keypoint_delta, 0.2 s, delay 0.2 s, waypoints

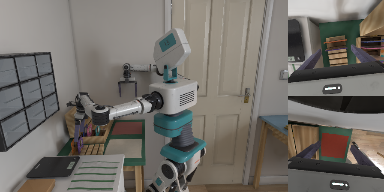R -156 439 1622, 0 100 0, 100 0 -3, 128. L -443 556 1110, -21 98 -2, -7 0 100, 128. Base. Camera 700, -1 27 96, 100 3 0

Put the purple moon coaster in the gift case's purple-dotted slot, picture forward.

R500500500499500500499501501 L499535499502499507502501497 B500500499
